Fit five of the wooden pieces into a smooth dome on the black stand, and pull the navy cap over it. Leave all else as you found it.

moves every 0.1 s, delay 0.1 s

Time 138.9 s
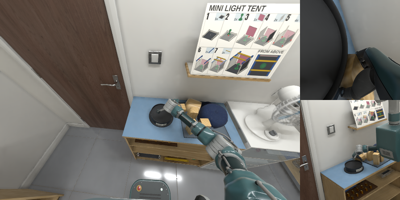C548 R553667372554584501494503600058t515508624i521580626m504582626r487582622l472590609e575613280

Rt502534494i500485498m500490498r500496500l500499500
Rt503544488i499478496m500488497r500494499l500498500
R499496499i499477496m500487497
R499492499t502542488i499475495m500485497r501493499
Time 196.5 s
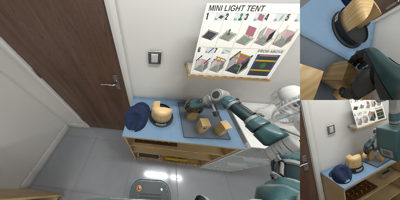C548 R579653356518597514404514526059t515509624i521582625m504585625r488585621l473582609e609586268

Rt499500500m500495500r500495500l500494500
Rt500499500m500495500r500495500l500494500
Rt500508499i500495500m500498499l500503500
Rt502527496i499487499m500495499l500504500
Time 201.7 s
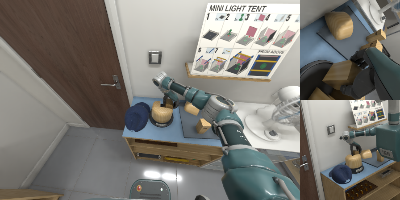C548 R533640363486598483599513497053t514514624i521582625m504581625r488578621l472577609e566579307

R499504496500501500500
R499509494500502500500e500500500
R500511493500503499500e500499500
R500509495e499498501
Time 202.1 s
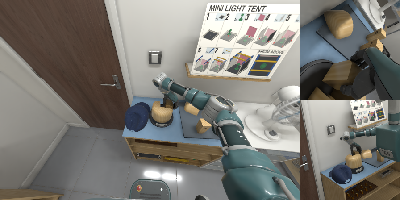C548 R533642362486598484599514495053t514514624i521582625m504581625r488578621l472577609e566580307

R500508496
R500506497
R500505497
R499504498t504542486
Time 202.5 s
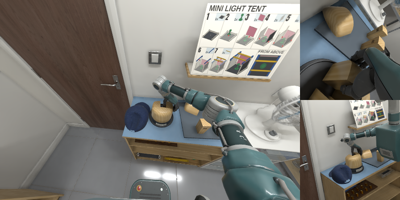C548 R534646360486598484599513494053t514514624i521582625m504581625r488578621l472577609e566580306

R499502498
hold
hold
hold
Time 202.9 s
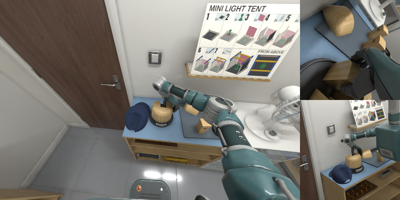C548 R534647360486598484599513494052t515514624i521582625m504581625r488578621l472577609e566580307

Rt500490500i500510500m500510500r500512500l502503501
R499500499t500485499i500515499m500514499r500515500
Rt501482499i500517498m500515499r501516500l501503500
Rt500489499i500508499m500506500r500504500l499505500
Rt499500500i500497501m500497501r500496500l499505500
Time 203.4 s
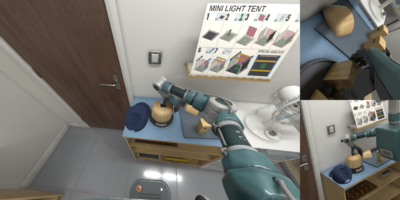C548 R534647360486598484599513494078t515502624i521595625m504594625r488592622l474580610e566581306

Rt499507500i500492501m500493500r499493500l499504500
Rt500508501m500494500l499504499
R499500499t500506501
Rr500499500
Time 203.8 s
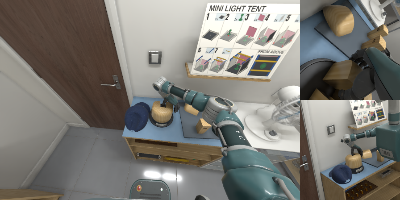C548 R534647360486598484599513494071t515504624i521591625m504589625r487587622l473586610e566581306

Rt500502500
hold
hold
R499494499t500495500i500501500m500502500r500505500l500504499
R499488498t500490500i500506500m500508500r500510500l500509497e502490503
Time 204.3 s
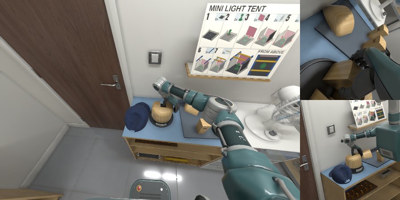C548 R534647360486598484599513494068t515507624i521590625m504589625r487587622l472589609e566580306

R499485498t500485500i500512500m500513500r500512500l500512495e503486504
R499486499t500484498i500514499m500515500r500512500l500512494e502487503
R499486499t500490498l500508496e501488503
R499486499r500507500e501488503
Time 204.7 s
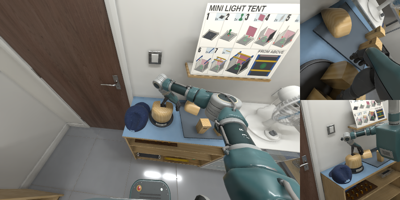C548 R534642360486598484599513494096t515491624i521604625m504603626r487601622l472602603e567576307

R500486499m500502500r500505500e501489503
R500486499e502488502
R499486499e502486502
R499486499e501487502
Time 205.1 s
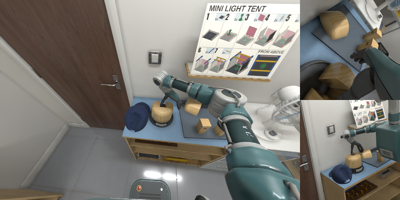C548 R534636360486598484599513493096t515488623i521606624m504606625r487607622l472605602e569571308

R501486499e502485502
R504485500e502484502
R509486499499497501500e508486499
R514488498498494504500e516488495
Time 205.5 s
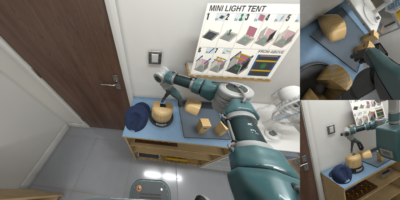C548 R535630360486598484599513494096t515488623i521606624m504606625r487607622l472605602e570565309

R518493496497488506500e522494491
R518497495498484507500e525496488
R517501494500480507500
R517503495501478507500
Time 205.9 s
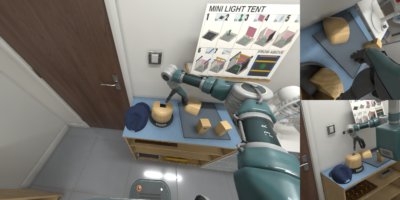C548 R542628359481596478597522512096t515488623i521606624m504606625r487607622l472605602e578562306

R518504497503475507500
R518505498504472507500
R518506498506470507500
R517507498507469507500
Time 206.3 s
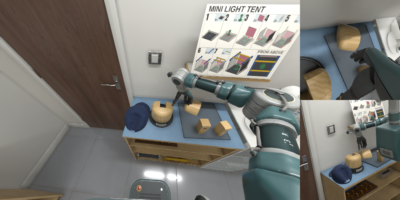C548 R550630358481595475583530547096t515488623i521606624m504606625r487607622l472605602e591561298

R515509499508469506500e528501473
R514509501508469505500e524501475
R514509502509469504500e521502476
R514509503509469503500
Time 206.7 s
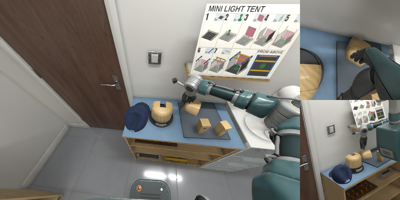C548 R557634359484596477551528582096t515488623i521606624m504606625r487607622l472605602e602561287

R514509504510469502500
R514509504510469501500
R514509505510469500500
R513509506510469498500
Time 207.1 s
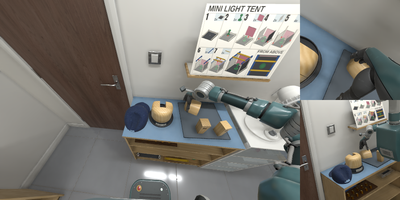C548 R563638361490598485509516598096t515488623i521606624m504606625r487607622l472605602e609563278

R513510507510469497500
R514510508510469495500
R515510509510469493500
R514510510509469492500
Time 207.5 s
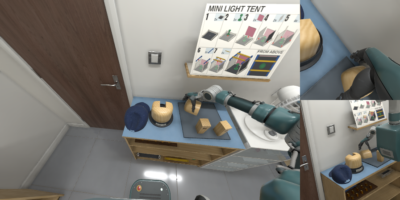C548 R570642365500600496465503594096t515488623i521606624m504606625r487607622l472605602e611565274

R514511511509470490500
R516512513510471489500e493511508
R517513515510472487500
R518513516509473485500
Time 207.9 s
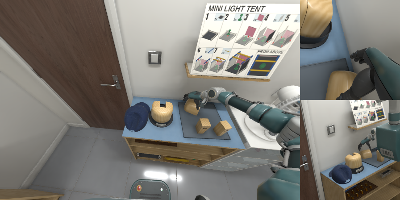C548 R578647371512599512430500572096t515488623i521606624m504606625r487607622l472605602e610569276

R518513516509477484500
R517512515508482485500
R510507509505489491500
R503502503
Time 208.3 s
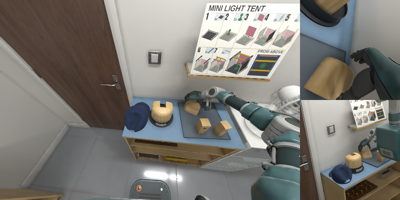C548 R586653379526592529413510547096t515488623i521606624m504606625r487607622l472605602e604575281

hold
hold
hold
Rt500497499i500504498m500501499
Rt500490496i500512494m500507496r500504498l500501499
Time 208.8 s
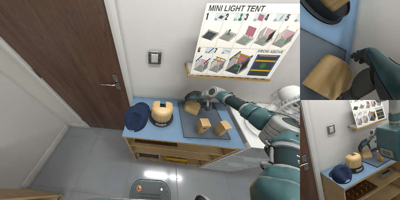C548 R586653379526592529412510547096t515488623i521606624m504606625r487607622l472605602e604575281

Rt501483490i500519488m500512492r501508495l499507495
Rt500481488i499517488m500519487r501517488l499512491
Rt499485488i500512490m500514490r500519486l498517484
Rt500492492i500507493m500512491r500513489
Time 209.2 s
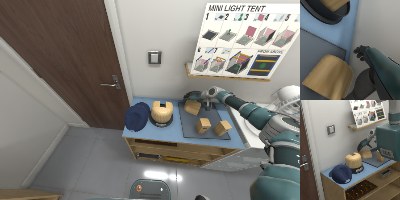C548 R586653379526592529412510547096t515469613i521625612m504622615r488620614l471614595e604575281

Rr500508493
Rl499505494
R499500499l499504496
R501505501501500499500l499503496
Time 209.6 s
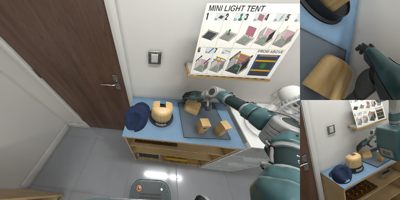C548 R586653379526592529412510547096t516464607i521630607m504630609r488631604l470623586e604575281

R503512503
R504517504502500499500
R503517505l500501499
R504516505
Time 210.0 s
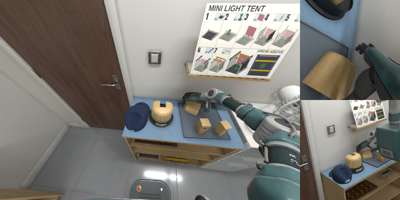C548 R588658381527591531413510547096t516464607i521630607m504630609r488631604l469625584e602578282

R503515505501499499500
R502510502
hold
hold
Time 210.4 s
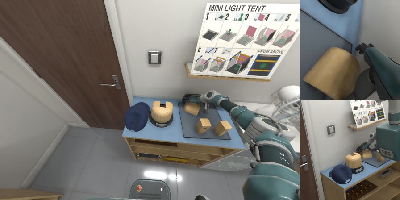C548 R590664383528591532412511547096t516464607i521630607m504630609r488631604l469625583e598583284

hold
hold
R498499499t499505505i500495505m500494505r500495505l501496505
hold
Ri500494504m500494504r500495504l501496505
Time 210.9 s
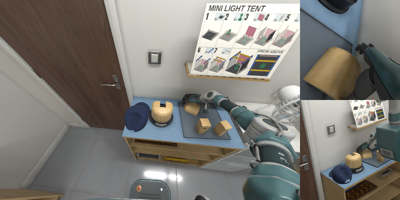C548 R590664383528591532412511547096t515466609i521628609m504628611r488629607l470623585e598583284

Rt500503502i500493505m500494504r500494504l502495505
Rt501503502m500495504r500494504l501495505
Rm500496504r500495504l501496504
Rt500503502i500495504m500495504r500496503l500497503
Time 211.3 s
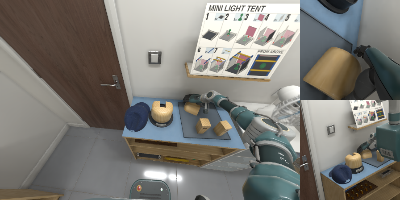C548 R590664383528591532412511547096t515470612i521621614m504621616r488622611l471618591e598583284

Rt500503502m500495504r500496503l500496504
Rt500503502i500495504m500494504r500496503l500495504
Rt500504502i500494503m500494503r500496503l500495504
Rt500504502i500493504m500494503r500496503l500495503
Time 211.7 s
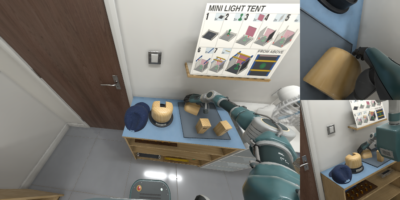C548 R590664383528591532412511547096t515474615i521616619m504615621r488617615l471613596e598583284

Rt500504503i500494504m500494503r500495503l500495504
Rt500499500i500495503m500495503r500495503l500495504
Rt500498499i500494503m500495502r500495503l500495503
Ri500498501m500495501r499495503l501495503
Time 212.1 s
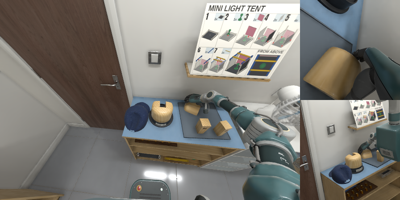C548 R590664383528591532412511547096t515477617i521610623m504608625r488612619l471607600e598583284

Rm500495500r499495502
Rt500501500i500499500m501500500r500494501l500499501
Rt500506502i500495502r500494500l500497502
Rt500509504i500493503m500498501l500498501
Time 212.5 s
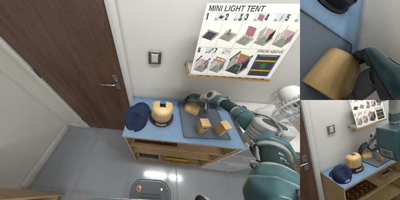C548 R590664383528591532412510547096t516475616i521608623m504605625r487605622l472602603e598583284

Rt499511505i500492503m500496501
Ri500491503m500495501
R498501499t500508503m500494501r500499500
R498502499500500500500t500507502i500490503
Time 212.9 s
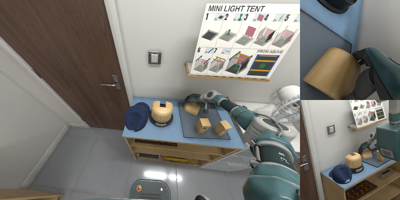C548 R590663383528590532412510547096t515478618i521608623m504606625r487601622l472600604e598583285

hold
hold
R499501493500498500500r500498500
R500500488500496500500
R501500483500495499500
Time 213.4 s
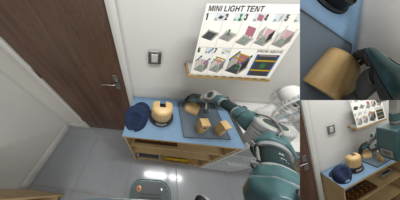C548 R590663383527590533412510546096t515479617i521608623m504606625r487601622l472600604e599583284

R502499482500494499500e510497490
R503500483499493499500e507498492
R504500484499491500500e505500493
R504501484499488500500
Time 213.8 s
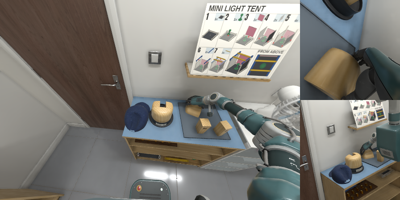C548 R591663377525590535408510539096t515480618i520607623m503606626r487600621l472600604e603582279

R504501483500486499500t499504501i501490503
R504502484500484499500
R504502485499482499500
R503501487499481499500
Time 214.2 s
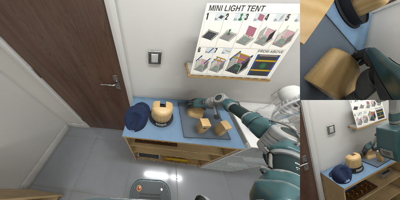C548 R593662371517590540402510518096t515481618i521606624m503604626r487599621l472600604e605583276

R504501487500480499500
R504501487500480499500
R504501487499482499500
R501501491499488499500
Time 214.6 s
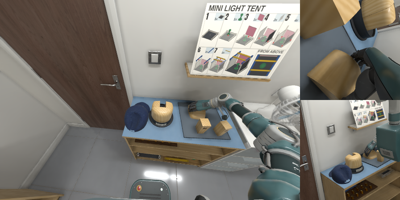C548 R594663367507590543401510495096t515481618i521606624m503604626r487599622l472600604e604584277

hold
hold
hold
R499499499500500500500
Rt499503501r500501500
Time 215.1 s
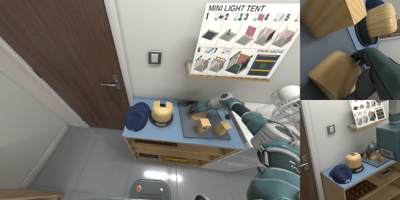C548 R594663365503590542402510485096t515480618i521606624m503603626r487599622l472600604e603584278

hold
hold
R499499499500500500500
hold
hold
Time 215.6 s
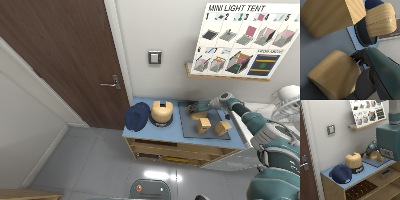C548 R594663365502591542402509485096t515480618i521605624m504603626r487600622l472600604e602584278

hold
Rt500502501i500495502m500499500
Rt500501500i500499500
Rt500499500i500501500m500501500
Rt500498499i500503498m500502500r500502500l500502499
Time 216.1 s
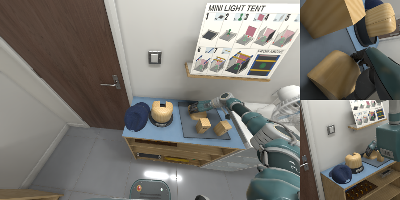C548 R594662365502591542402509485096t516478617i521606624m504603626r487600622l472600604e603584278

Rt500498499i500506497m500503499r500503500l500503498
Rt499498499i500504498m500503499r500504500l500503498
Rt500494496i500510494m500509496r500508498l500509494
Rt500489492i500521483m500520487r500518491l499515489
Rt500490493i500522484m500522485r500525484l498516486
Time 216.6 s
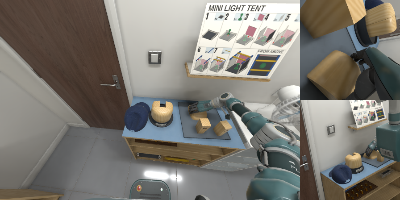C548 R594663365502591542402510485096t515475615i521608623m504608624r487605621l472605601e602584278

Ri500514488m500515488
Rt500497497i500506495m500507494l499505495
Rr500504497l499504496
Ri500500499l499504495
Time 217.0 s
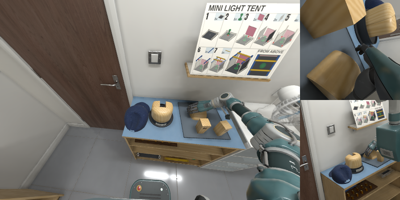C548 R594663365502591542402510485096t515465608i521630608m504629609r487629606l471619590e602584278

Rt500499499l499504495
R499497498
R499490498500499499500
R499482498499499499500
